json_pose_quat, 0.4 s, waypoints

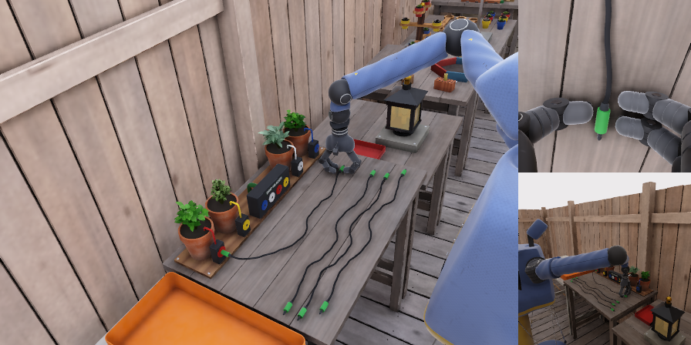R 761 -291 856, -1 0 -100, 93 36 -1, 25, tips 0 -24 157, 15 23 159, -15 23 159. Base. Camera -112 859 1913, 63 -52 -58, -70 -71 -12
{"arm": {"position": [0.761, -0.291, 0.856], "rotation": [0.003, -0.568, -0.823, 0.002], "gripper": 0.025, "thumb": [0.000, -0.024, 0.157], "index": [0.015, 0.023, 0.159], "middle": [-0.015, 0.023, 0.159]}, "base": [0.000, 0.000, 0.000]}

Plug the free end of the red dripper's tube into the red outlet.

{"arm": {"position": [0.763, -0.295, 0.850], "rotation": [0.002, -0.568, -0.823, 0.001], "gripper": 0.028, "thumb": [0.000, -0.026, 0.159], "index": [0.015, 0.024, 0.160], "middle": [-0.015, 0.024, 0.160]}}
